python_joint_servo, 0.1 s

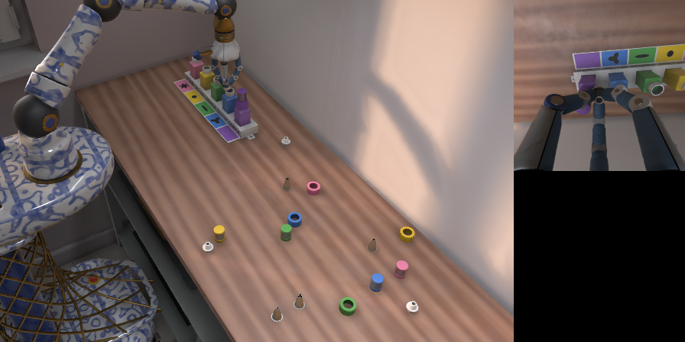R joints -25 48 -46 69 33 76 -73, 622 9 182, 0 0 -100, 57 82 0, 9, tips 0 -13 146, 11 6 147, -11 6 146. Torso joints 576. Base. Camera -40 -1221 1110, 39 62 -69, 85 -53 1
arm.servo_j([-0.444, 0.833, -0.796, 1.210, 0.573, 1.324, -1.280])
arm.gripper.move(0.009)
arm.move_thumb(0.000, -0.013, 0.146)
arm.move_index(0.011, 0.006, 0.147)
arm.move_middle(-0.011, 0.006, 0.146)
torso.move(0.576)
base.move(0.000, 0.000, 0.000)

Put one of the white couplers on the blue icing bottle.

arm.servo_j([-0.434, 0.937, -0.785, 1.034, 0.627, 1.390, -1.198])
arm.gripper.move(0.000)
arm.move_thumb(0.000, -0.001, 0.140)
arm.move_index(-0.007, -0.003, 0.136)
arm.move_middle(0.006, -0.003, 0.136)
torso.move(0.575)
